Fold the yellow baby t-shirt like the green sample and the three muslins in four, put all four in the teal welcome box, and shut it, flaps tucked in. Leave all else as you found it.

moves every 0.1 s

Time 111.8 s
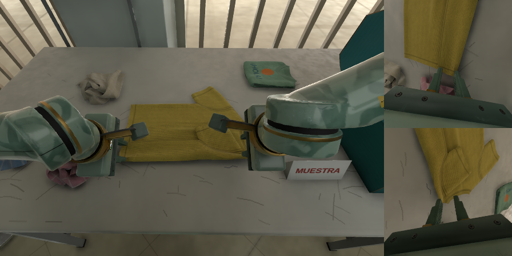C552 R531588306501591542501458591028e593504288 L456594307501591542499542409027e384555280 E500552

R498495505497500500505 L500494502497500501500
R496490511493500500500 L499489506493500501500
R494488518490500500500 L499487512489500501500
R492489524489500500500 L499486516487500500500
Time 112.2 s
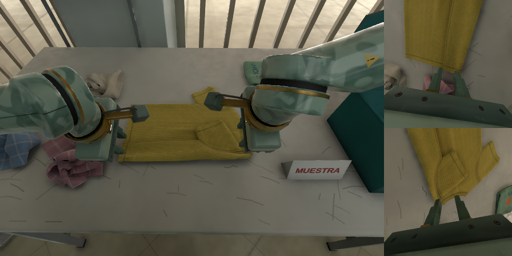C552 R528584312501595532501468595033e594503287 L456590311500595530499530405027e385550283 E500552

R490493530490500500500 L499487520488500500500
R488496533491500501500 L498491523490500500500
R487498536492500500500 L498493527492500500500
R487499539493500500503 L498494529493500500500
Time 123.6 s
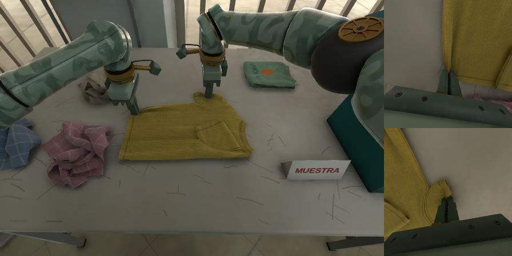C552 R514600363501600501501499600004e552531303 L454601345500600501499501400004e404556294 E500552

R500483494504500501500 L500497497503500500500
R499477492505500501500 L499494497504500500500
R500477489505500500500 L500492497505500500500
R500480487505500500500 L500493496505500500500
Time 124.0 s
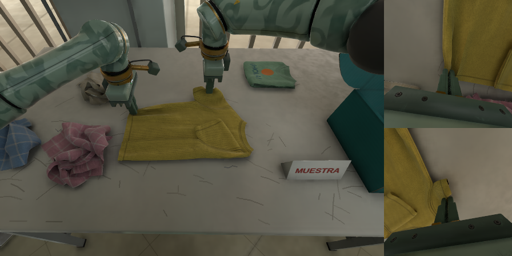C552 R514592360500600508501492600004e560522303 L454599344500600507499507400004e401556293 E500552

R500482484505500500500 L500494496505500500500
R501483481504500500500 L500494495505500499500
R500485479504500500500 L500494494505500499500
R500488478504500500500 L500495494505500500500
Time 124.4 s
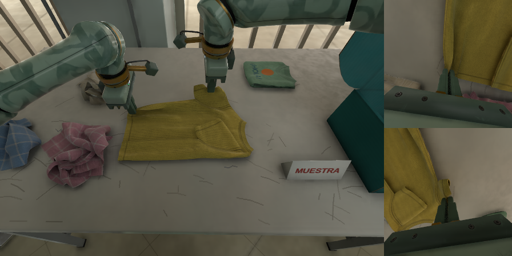C552 R514585352500599516501484599004e568513300 L454597342500599515499515401004e398556291 E500552

R500490477505500500500 L500496494505500500500
R501492477505500500500 L500497494505500500500
R500494476504500500500 L499497494505500500500
R500497475504500500500 L500498493504500500500
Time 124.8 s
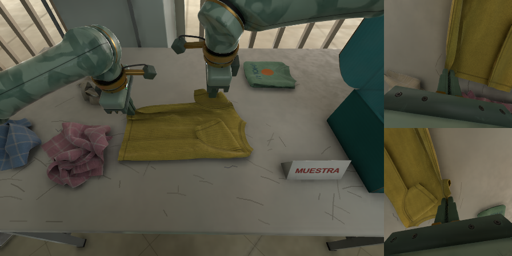C552 R514581342500597523501477597004e574508297 L454595340500597523499523403004e395556289 E500552

R500500475505500500500 L500499493504500500500
R500502475505500500500 L500500493505500500500
R500504476504500500500 L500500494505500500500
R500506477504500500500 L500501494505500500500
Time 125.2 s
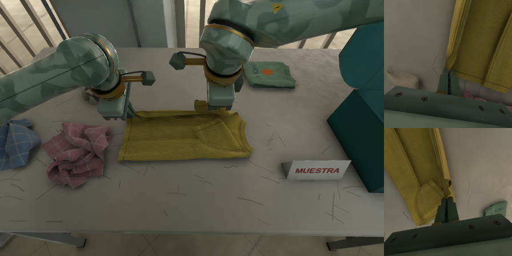C552 R513582333500595530501470595004e578505295 L454595338500596529499529404004e392557286 E500552

R500509477505500500500 L500502494505500500500
R500512478506500500500 L500503494505500500500
R499515481505500500500 L500504495506500500500
R500518485505500500500 L500505496506500500500
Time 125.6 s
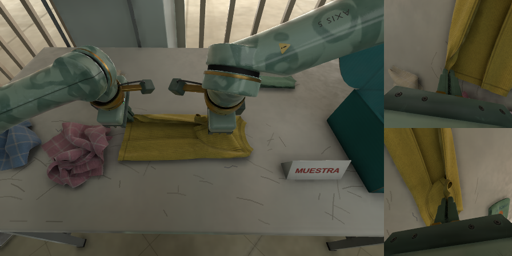C552 R513588322500593538501462593004e577505295 L454596335500593538499538407004e390559284 E500552

R500521488506500499500 L500506497506500500500
R500521490506500500500 L500506497506500500500
R499517493505500500500 L500506498504500500500
R500512497503500500500 L500504499503500500500
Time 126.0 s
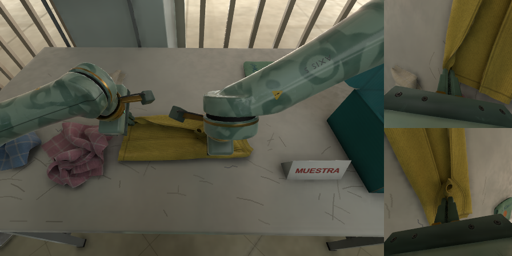C552 R513596318500589546501454589004e573508297 L454599334500589545499545411004e389562281 E500552

R500507498
hold
hold
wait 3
R501500501 L500501500
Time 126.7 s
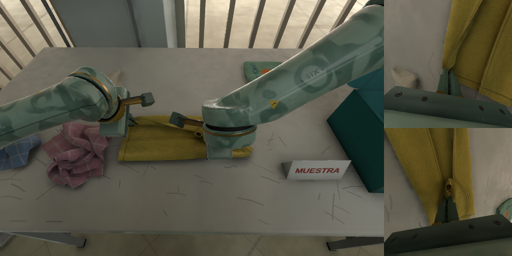C552 R513598318500589546501454589004e573510298 L454600334500589546499546411004e388563281 E500552

hold
hold
hold
L499499500
R500499499501500500510 L499499500500500500506
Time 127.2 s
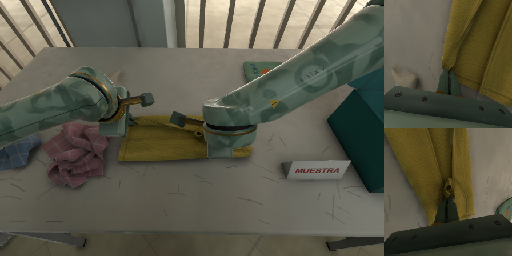C552 R513598318500589546501454589004e573510298 L454600334500589546499546411004e388563281 E500552

R500497499501500500506 L500498499
R500497499500500500504 L500497498500500500508
R500497498 L500497498
R500497497500500500505 L500497498500500500505
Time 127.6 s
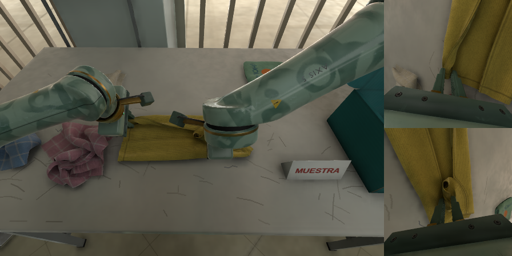C552 R513597318500588547501453588020e573509298 L454599334500589546499546411020e388562281 E500552

R500497496 L500497497
R500497495499500500500 L500497495
R500497492496500500500 L500497493498500500500
R500497488493500500500e502496498 L500498490496500500500
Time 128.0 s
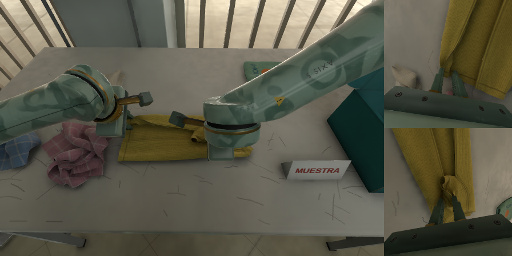C552 R513596315500590543501457590020e573508297 L454598331500590544499544410020e388561281 E500552

R500498484492500500500 L500498487495500500500
R501498483493500500503 L500497486495500500503
R501497487493500500500 L500497488495500500500
R501496492492500499503 L500496490494501500503
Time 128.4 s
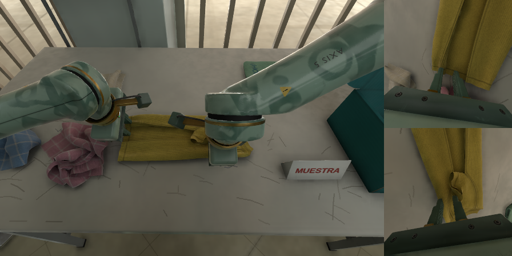C552 R513595309500594533501467594026e575507296 L454597326501593538499538407026e387559281 E500552

R503493496491500499500 L500494493492500500500
R507488499491500500504 L499492496490500500504
R513483500491500500500 L500489497489500500500
R518480501491500500504 L500487497489500500504
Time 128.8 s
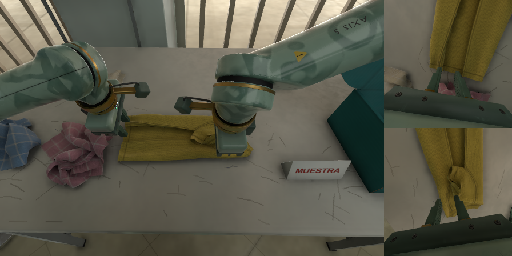C552 R517589308500598520501480598034e581505294 L454593324501597524499524403034e388554283 E500552

R523476502491500500500 L499484497489500501500
R526472503491500500504 L499482497489500501504
R529468505491500500500 L499481498489500500500
R530467506492500499500 L499480498490500500500
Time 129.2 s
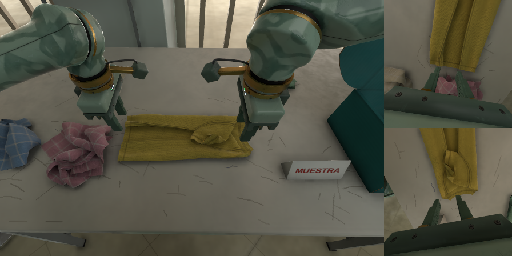C552 R529576310499600507501493600038e594502287 L453585323501600507499507400038e390546287 E500552

R526472506493500499500 L499483499492500500500
R519480504495501499500 L499487499494500500500
R510490502
R503497501499500499500 L500498500499500501503
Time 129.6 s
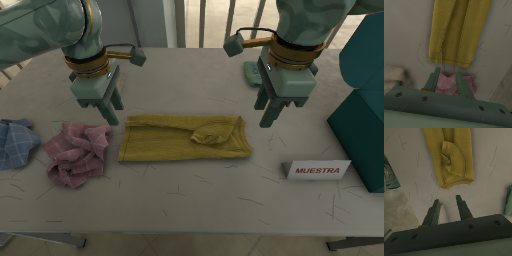C552 R536569312500600501501499600038e599499281 L453581323501600500499500400038e391541289 E500552

hold
R500500499500500500500
hold
L500499499
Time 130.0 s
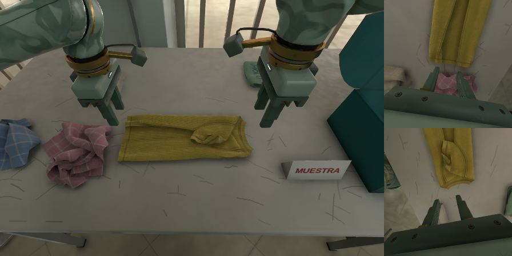C552 R536569312500600500501500600038e599499281 L453580323500600500499500400041e391540289 E500552

hold
hold
R492505506500500500494
R484512513500500500481
R478518519
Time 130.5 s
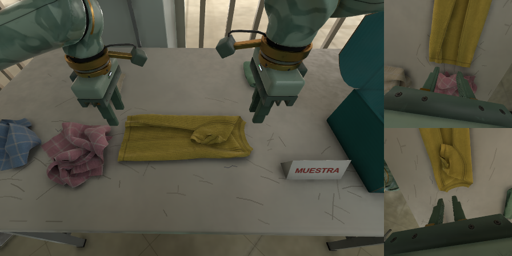C552 R532572315500600500501500600019e595500285 L453580323500600500499500400041e391540289 E500552

R475522521501500500489
R475524519
R477524516501500500494
R480524512
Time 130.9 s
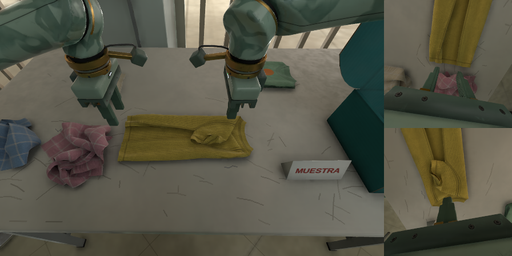C552 R522582323501600500501500600000e584506293 L453580323500600500499500400041e391540289 E500552

R483524508500500501500
R485525505
R487526504
R490521502
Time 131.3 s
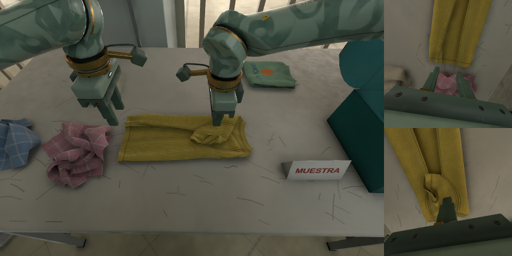C552 R515593326500600499501501600000e577514298 L453580323500600500499500400041e391540289 E500552

R494515499
R498509492
R500505486
R500502483
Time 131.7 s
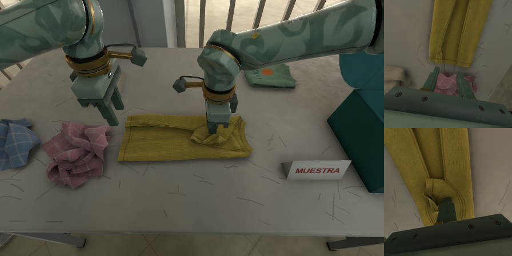C552 R514598323500600500501500600000e576516299 L453580323500600500499500400041e391540289 E500552

R500501483e503495498
R500500483
R501500483
R501500483
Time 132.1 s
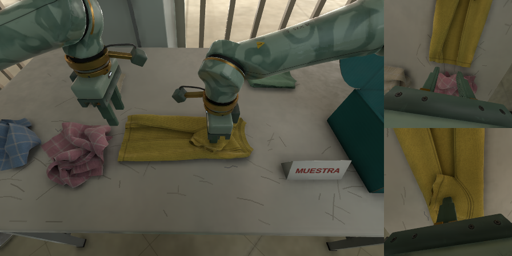C552 R514599316500600500501500600000e577515299 L453580323500600500499500400041e391540289 E500552

R501500484
R501500484
R501500484
R501500485
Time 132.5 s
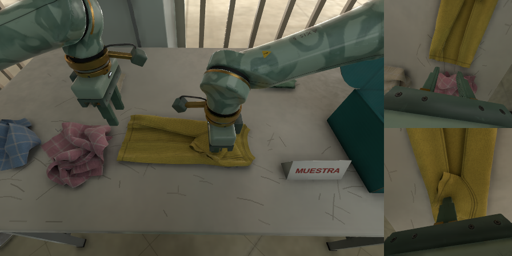C552 R514599309500600500501500600000e578514298 L453580323500600500499500400041e391540289 E500552

R501499486
R502493486
R503486487
R503480487
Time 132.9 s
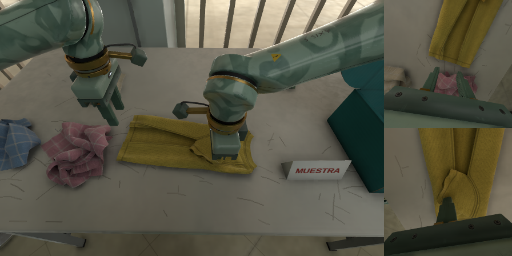C552 R515596303500600500501500600000e580512297 L453580323500600500499500400041e391540289 E500552

R503476488
R504472488
R504468488
R504464489
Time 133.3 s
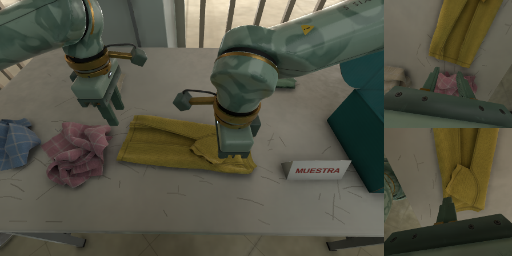C552 R516584298500600500501500600000e584505293 L453580323500600500499500400041e391540289 E500552

R504461490
R504466492
R503476494
R501488497
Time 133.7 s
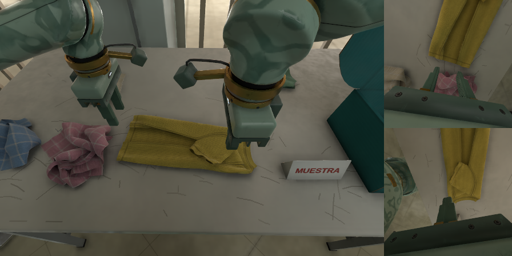C552 R518570295500600500501500600000e587497288 L453580323500600500499500400041e391540289 E500552

R500496499
hold
hold
R494500499501497499500 L501499501500504499497
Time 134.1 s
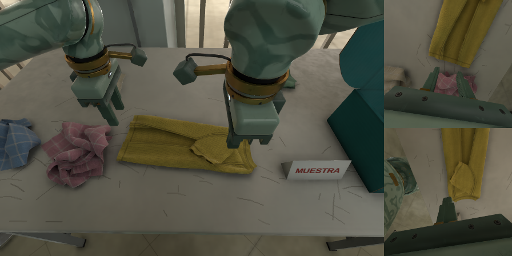C552 R518569295500600500501500600000e587497287 L453580323500600500498500400039e391540289 E500552

R488501500501493499510 L501500504500508499500
R482502501501489498508 L501500506500511499500e505509503
R478502502501487498500 L503500507500514499500
R477503502501486498504 L503499507500516499500
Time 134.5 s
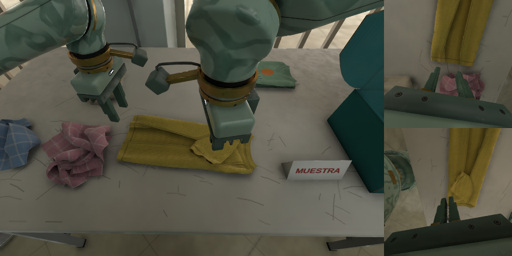C552 R509570295503600502483499599006e578496290 L454580326502600499479499402038e393543290 E500552

R477503501501486498508e472497505 L502499507500516498497
R477504501501486498500e471496503 L503499506500516498500
R477504502501486498504e471499503 L503500506500516499500
R478504503501485498500e473503504 L503500506499515499500
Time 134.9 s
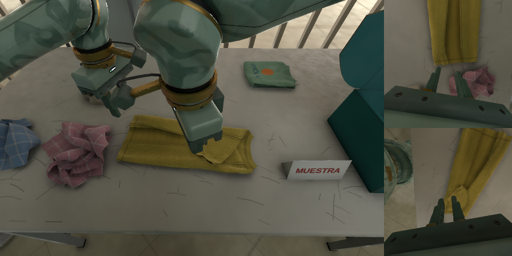C552 R501572297506600504465499594018e566495292 L455580329504600498459499409035e396546291 E500552

R479504503501485498504 L503499506499515499497
R479505502501486498500 L502499505500516498500
R479505502502486498503 L502499504500516498500
R479505503502486498500 L503499504500515499500
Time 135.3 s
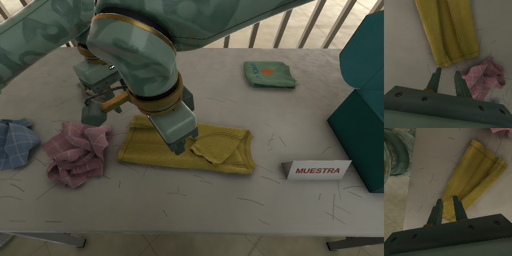C552 R490574298509599508443499582025e555496293 L456580331505600495436500423032e398548293 E500552

R480506503501486498503 L503499503500515499500
R480506503501486498500 L502500502500516499500
R480506503502487498500 L502500502499516499497e504498502
R481506504502487499500 L503501502499515499500
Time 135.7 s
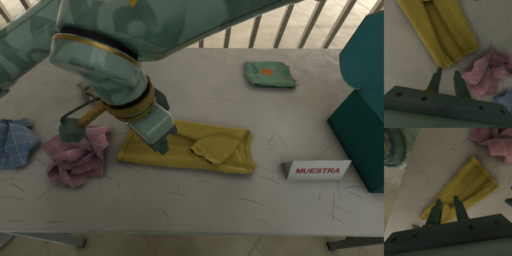C552 R481577300511599511427500569028e544498293 L457581333505600492419500441029e401549294 E500552

R481507504502487499500 L503501502499515499500e504498503
R481508504502487499500 L502503502499516500500
R481508504502487499500 L502504502499516500500e504497503
R482508504503488500500 L503505501498515499500e504498502
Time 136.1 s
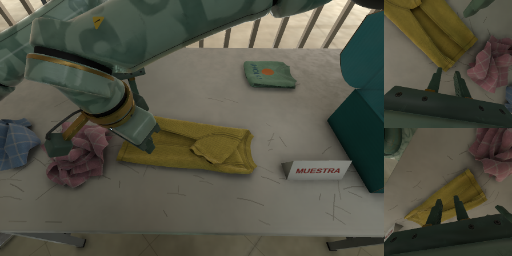C552 R473581302510598516415500553028e536501292 L458582334504599489408500462029e403548295 E500552

R482509504503488500500 L502506501498515499500e505501502
R483510505502487499500 L502508501499516500500e506504502
R483510506502487499500 L502509501499516500500e505503502
R483510505503487500500 L502509501499515500500e505502502
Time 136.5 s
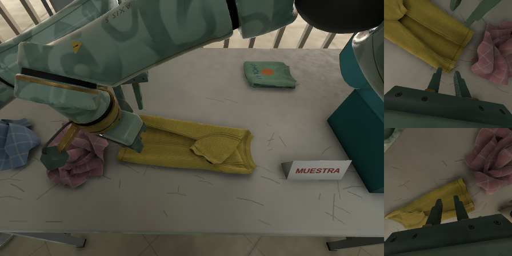C552 R465585305507598521407500536028e529505291 L459586334501599486401499485029e405548296 E500552

R483510505503487500500 L502509501499515500500e505504502
R483511506502487499500 L502510500498516499500e505504502
R484511506502488499500 L502510500498515499500e504502501
R488508504502491500500 L501507500499512500500
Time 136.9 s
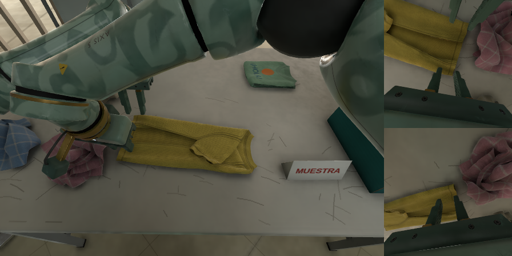C552 R458590308505597525402500518028e523509289 L460591335499599483400500508029e407550297 E500552

R492505502502494500500e496509501 L501504499500508500500
R496503501501496500500 L501502500500504500500
L500501500
hold
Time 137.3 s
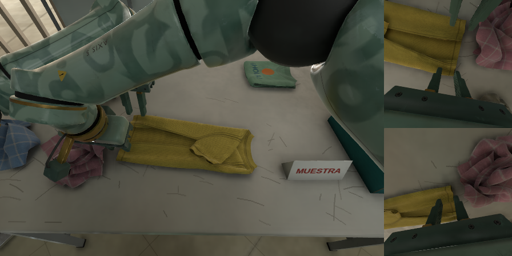C552 R457591308504596526401500513028e521512290 L460591335498599483401500514029e408550297 E500552

hold
hold
R501502500 L501503500
R501506500 L501506499
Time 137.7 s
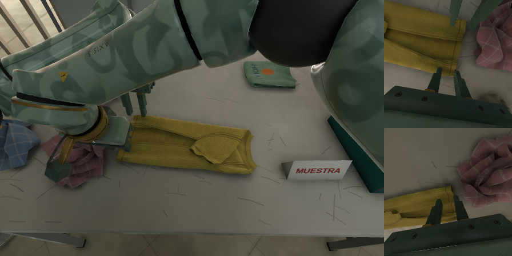C552 R457592308503596526401500513028e521512290 L460592335498599483401500513029e408551297 E500552

R501509500 L501508499
R501511500 L501510499
R502511500 L502512498
R502511500500501500500 L502512498
